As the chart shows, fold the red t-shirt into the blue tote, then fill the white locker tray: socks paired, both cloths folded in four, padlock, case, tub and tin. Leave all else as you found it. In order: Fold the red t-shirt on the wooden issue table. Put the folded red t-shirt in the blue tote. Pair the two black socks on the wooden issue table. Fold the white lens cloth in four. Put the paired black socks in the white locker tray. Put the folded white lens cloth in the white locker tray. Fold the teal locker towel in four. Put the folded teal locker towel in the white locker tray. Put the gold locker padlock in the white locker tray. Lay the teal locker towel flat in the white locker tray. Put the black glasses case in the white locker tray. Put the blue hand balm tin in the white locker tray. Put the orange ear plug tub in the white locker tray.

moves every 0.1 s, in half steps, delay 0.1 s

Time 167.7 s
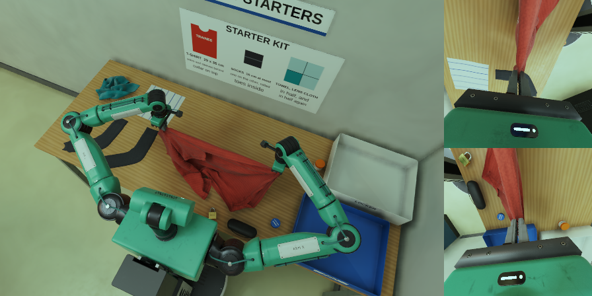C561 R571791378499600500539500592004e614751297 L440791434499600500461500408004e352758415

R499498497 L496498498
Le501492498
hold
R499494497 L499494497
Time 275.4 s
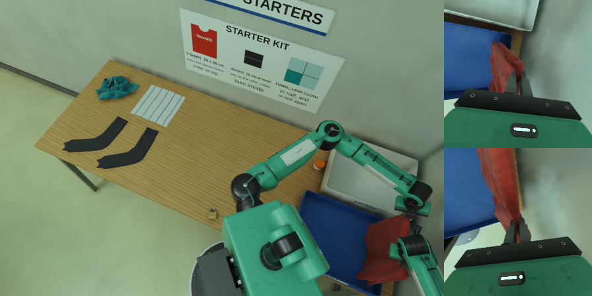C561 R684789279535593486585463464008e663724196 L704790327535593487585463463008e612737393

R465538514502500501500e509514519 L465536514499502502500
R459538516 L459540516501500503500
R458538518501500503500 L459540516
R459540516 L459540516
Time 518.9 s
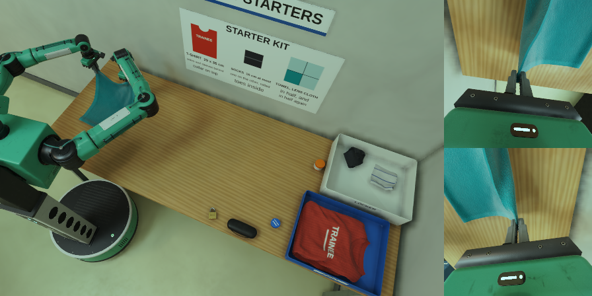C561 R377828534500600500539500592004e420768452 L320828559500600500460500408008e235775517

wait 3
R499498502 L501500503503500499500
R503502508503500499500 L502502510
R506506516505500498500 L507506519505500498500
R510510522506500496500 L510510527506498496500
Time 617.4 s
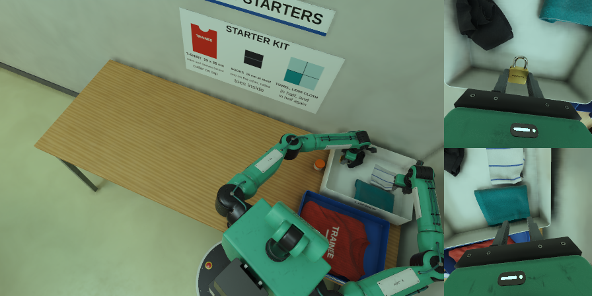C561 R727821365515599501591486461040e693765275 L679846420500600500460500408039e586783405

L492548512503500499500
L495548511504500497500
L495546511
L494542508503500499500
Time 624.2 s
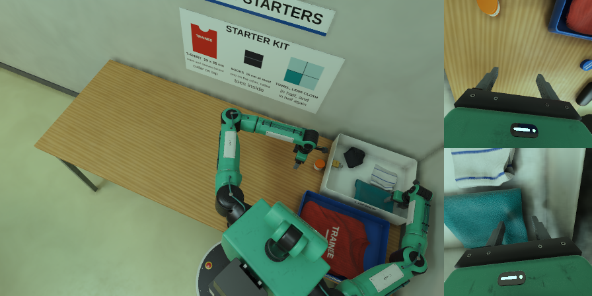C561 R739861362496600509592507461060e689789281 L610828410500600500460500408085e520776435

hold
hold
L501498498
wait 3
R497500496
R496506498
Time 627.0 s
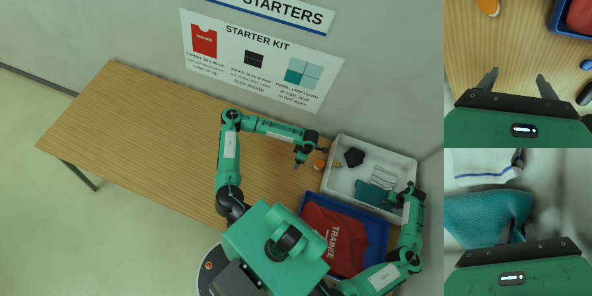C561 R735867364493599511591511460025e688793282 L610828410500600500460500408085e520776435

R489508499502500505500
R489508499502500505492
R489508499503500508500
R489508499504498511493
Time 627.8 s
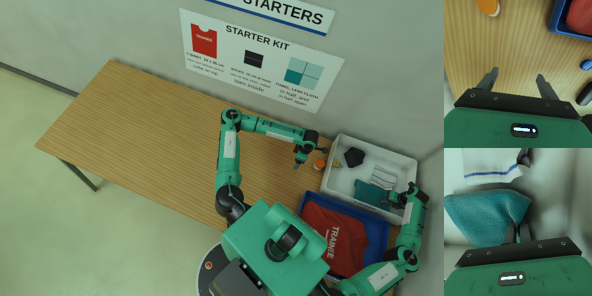C561 R732867365481597516589524461009e687795284 L610828410500600500460500408085e520776435

hold
hold
hold
R492502498
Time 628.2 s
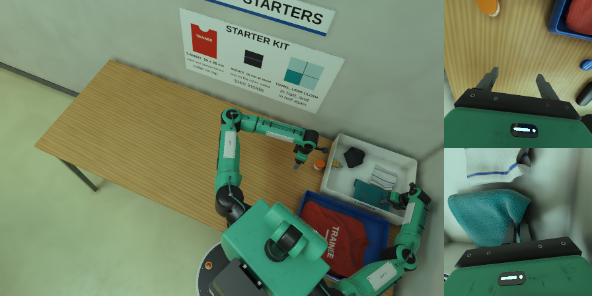C561 R732867365477595518588529462009e686795285 L610828410500600500460500408085e520776435

R489494499498500499500
R486482502495498496500e504484502
R485470504494498493500e506474501
R484460506494500493500
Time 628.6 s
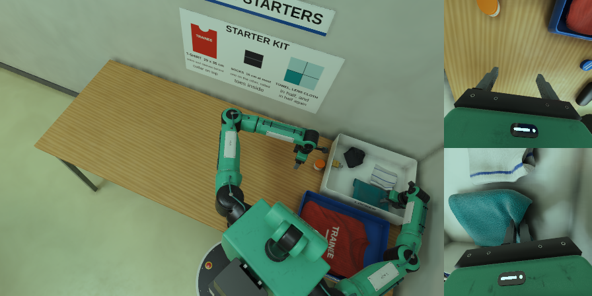C561 R730865366478596516589526462008e687794284 L610828410500600500460500408085e520776435

R484458506494500493500
R486460507494500493500
R485460508494498493500 L499498497
R481464507495498496500
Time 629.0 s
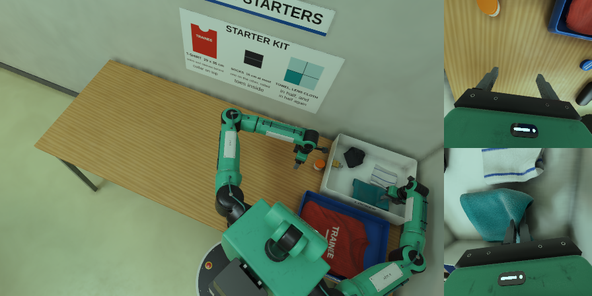C561 R728857368484598512590520461008e689788282 L610828410500600500460500408085e520776435

R476464509496500498500
R474466508498500499500
R473466510
R473468510498500499500
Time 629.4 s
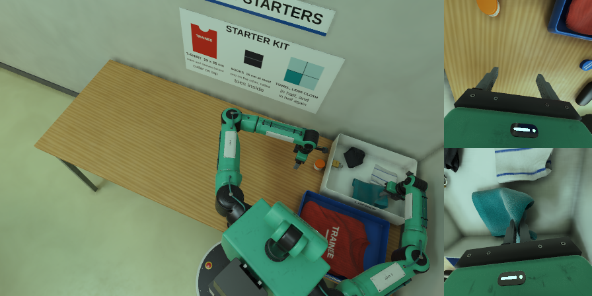C561 R723850370485598509590518461008e690785282 L610828410500600500460500408085e520776435

R473466510497500501500
R472468509
R472468509
R473468510
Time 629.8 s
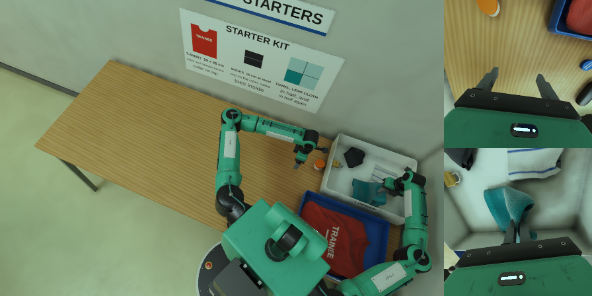C561 R718844372484598508590518461008e690782282 L610828410500600500460500408085e520776435

R473466510498498499500e495480515
R473468510
R471468511497500501500
R472468509
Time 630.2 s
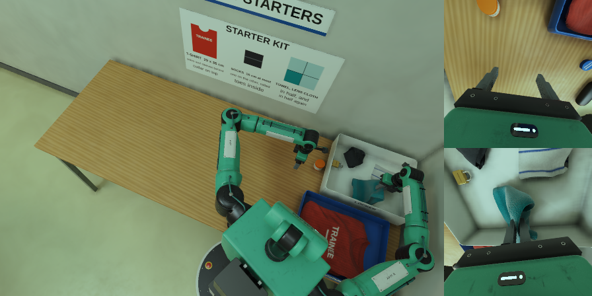C561 R712838375485599507591517461008e690778283 L610828410500600500460500408085e520776435

R473466510499500497500
R473468510
R472470509499500497500
R472470509499500497500
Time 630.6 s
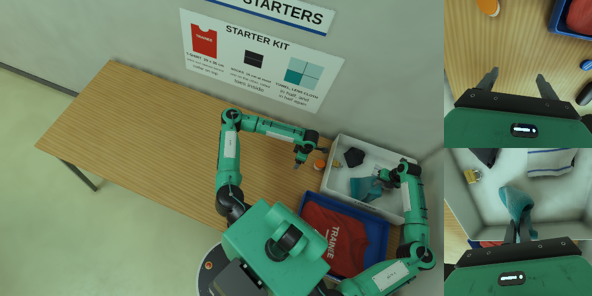C561 R707831377485599506590516460008e690775284 L610828410500600500460500408085e520776435

R474470508
R480476506499500497500
R485484504
hold
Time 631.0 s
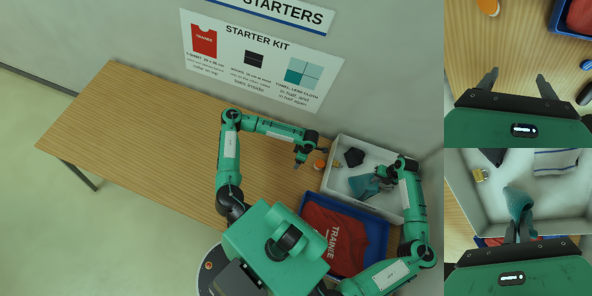C561 R702826379487599506591514460008e689772285 L610828410500600500460500408085e520776435

hold
hold
hold
R499496497
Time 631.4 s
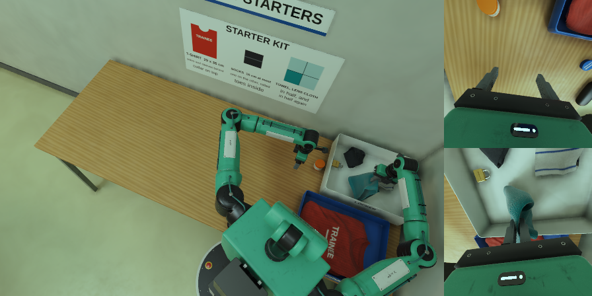C561 R702826380487599506591514460008e689772286 L610828410500600500460500408085e520776435

hold
hold
hold
hold
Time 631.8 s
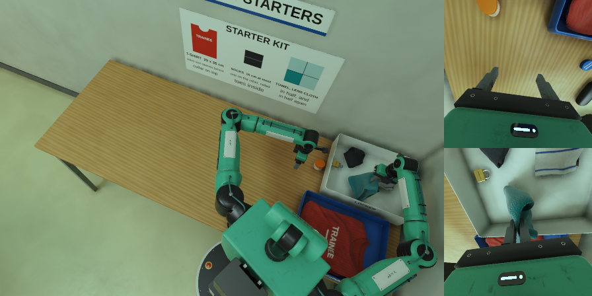C561 R702826380487599506591514460008e689772286 L610828410500600500460500408085e520776435

hold
hold
hold
hold
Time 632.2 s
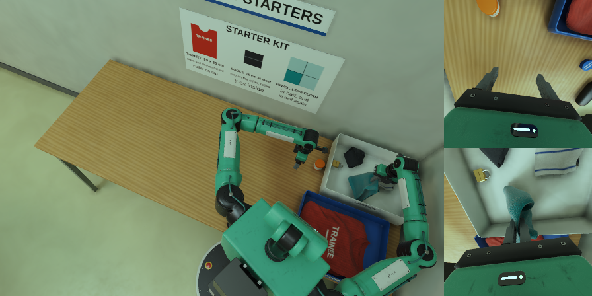C561 R702826380487599506591514460008e689772286 L610828410500600500460500408085e520776435

hold
hold
hold
R496492498499500497500
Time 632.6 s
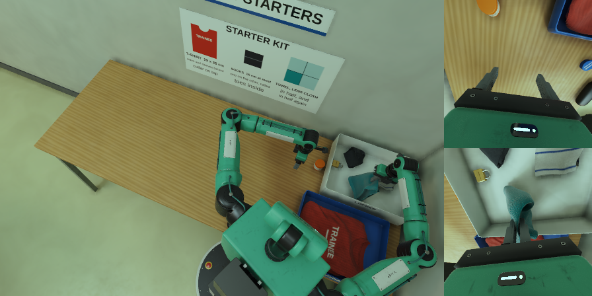C561 R702826380487599506591514460008e689772286 L610828410500600500460500408085e520776435

R491484500
R485472504499500497500e494480513 Le504504500
R480464504497500496500 Le504498500
R475464506498500495500
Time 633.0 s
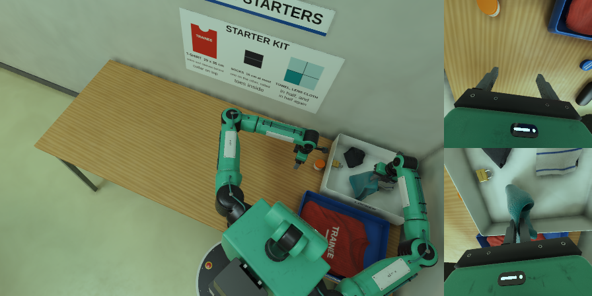C561 R700822381488599505591513460008e689770286 L610828410500600500460500408085e520776435

R472470509
R465482513
R460490515
R456496515
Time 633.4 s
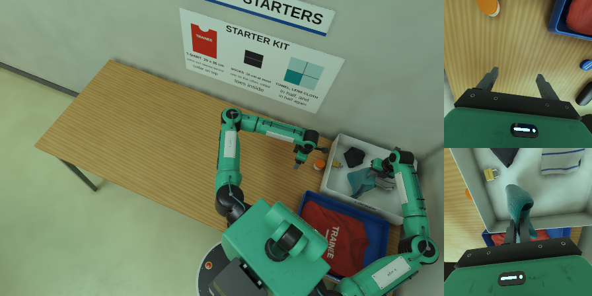C561 R694817383490599504591511460008e688766288 L610828410500600500460500408085e520776435

R456496515
R456496515
R456498515
R457498516
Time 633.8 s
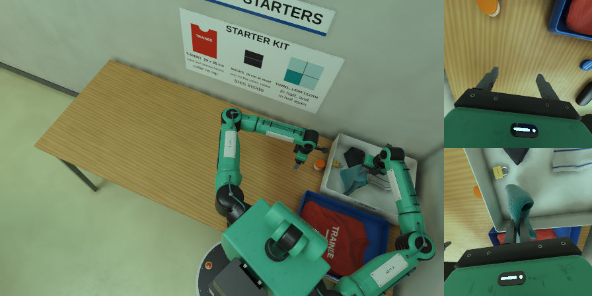C561 R685817387490599504591511460008e686766291 L610828410500600500460500408085e520776435

R460498515
R467498509
R478498505e491496515
hold
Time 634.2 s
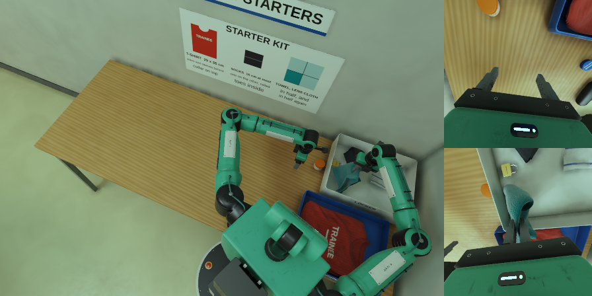C561 R677817390490599504591511460008e684767295 L610828410500600500460500408085e520776435

R496496498
hold
hold
hold
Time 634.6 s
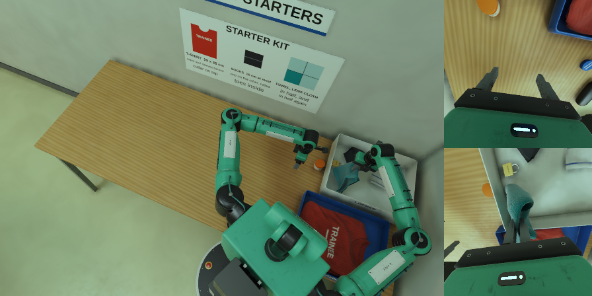C561 R676817391490599504591511460008e683766295 L610828410500600500460500408085e520776436

hold
R502500496
hold
R502498496
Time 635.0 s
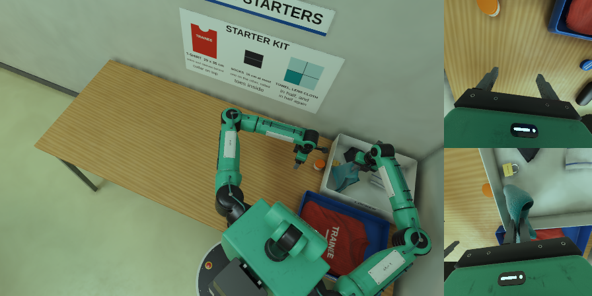C561 R677817391490599504591511460008e683766295 L610828410500600500460500408085e520776436

hold
hold
hold
hold
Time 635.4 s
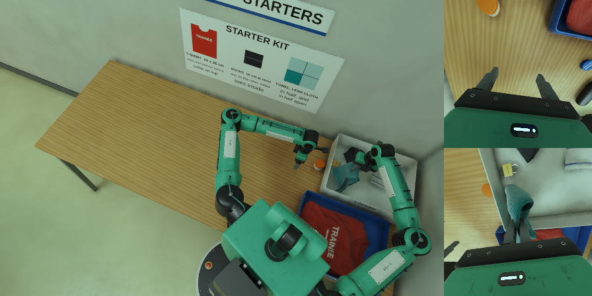C561 R677817391490599504591511460008e683766295 L610828410500600500460500408085e520776436

hold
hold
hold
hold
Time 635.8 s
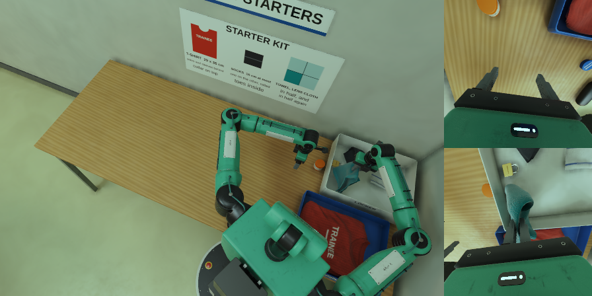C561 R677817391490599504591511460008e683766295 L610828410500600500460500408085e520776436

hold
hold
hold
hold
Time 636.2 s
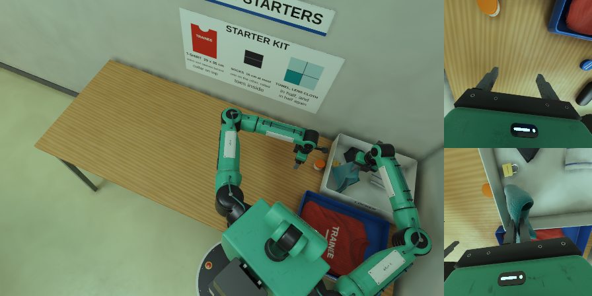C561 R677817391490599504591511460008e683766295 L610828410500600500460500408085e520776436

hold
hold
R504504495
R512510492499500502500
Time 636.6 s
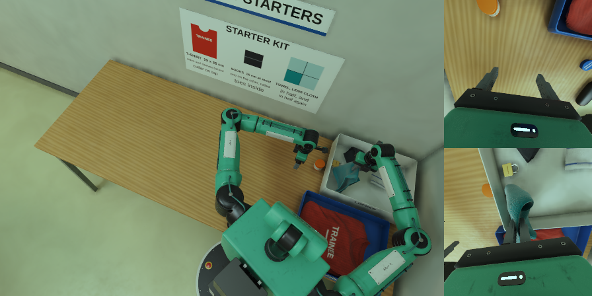C561 R677817391490599504591511460008e683766295 L610828410500600500460500408085e520776436

R524516487501500503500
R530520483503500504500
R535520481503500504500
R538518480502500505500
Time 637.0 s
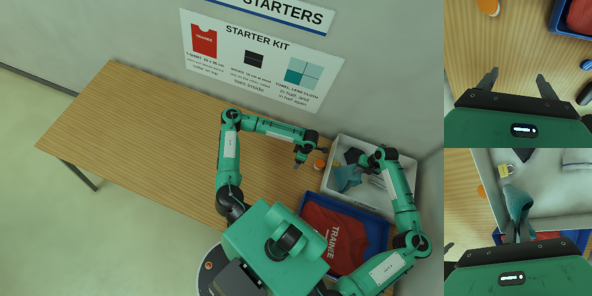C561 R682821389488599505591513460008e685768293 L610828410500600500460500408085e520776436

R541514479
R541514479503500504500
R538514480
R541514479503500504500e506506492
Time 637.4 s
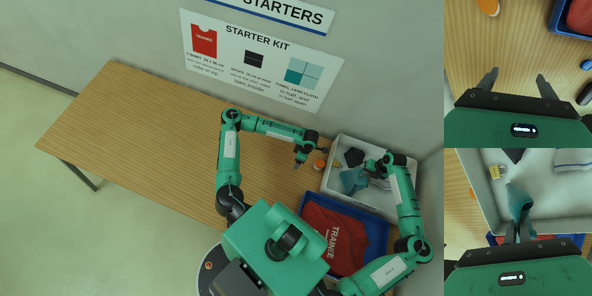C561 R690825385484599507590517460008e687772289 L610828410500600500460500408085e520776435

R541512479502500505500
R540512481
R538516480501500503500
R538516480501500503500
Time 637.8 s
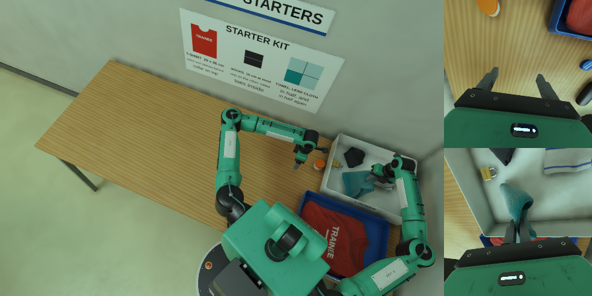C561 R699828381482598508590520461008e689773286 L610828410500600500460500408085e520776435

R539518478503500504500
R538518480
R538518480501500503500
R538516480501500503500
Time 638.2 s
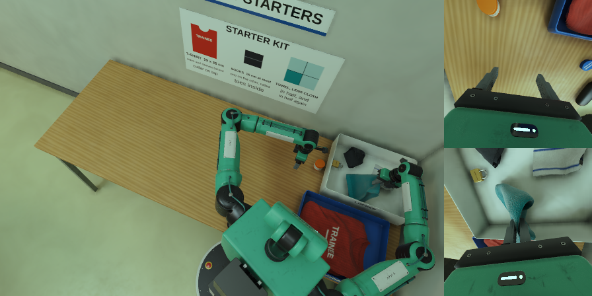C561 R707832378480598509589522461008e690776284 L610828410500600500460500408085e520776436

R536518479
R536520479502500501500
R535524481
R533526482
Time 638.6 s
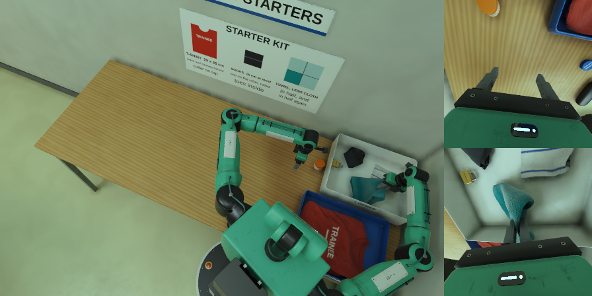C561 R715836374479597509589523461008e690779283 L610828410500600500460500408085e520776436

R530530483
R530532483499500497500e492510516
R528532482
R527528484499500497500
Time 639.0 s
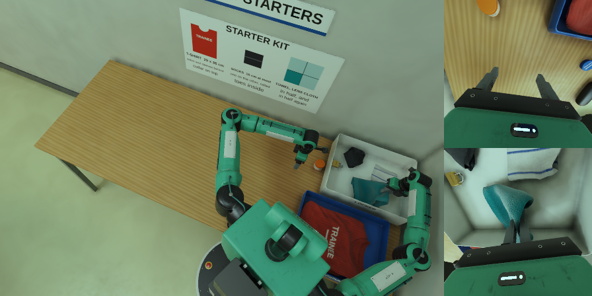C561 R722843371479597509589522461008e689782283 L610828410500600500460500408085e520776435

R521524488
R513516491499500497500
R505506494
hold
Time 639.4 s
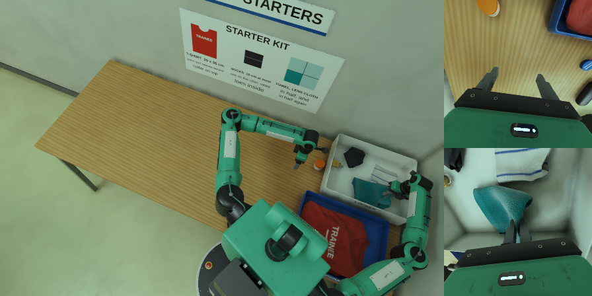C561 R726848369481598508590521461008e689784285 L610828410500600500460500408085e520776435

hold
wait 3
R496498498
hold
hold
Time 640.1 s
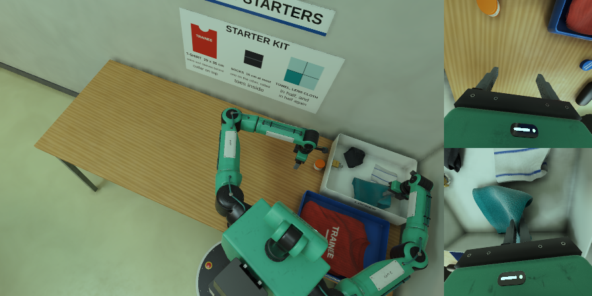C561 R726848369481598508590521461008e689784285 L610828410500600500460500408085e520776435

R497496496
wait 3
L511498494
L525498489499500497505
L545498484498500495500
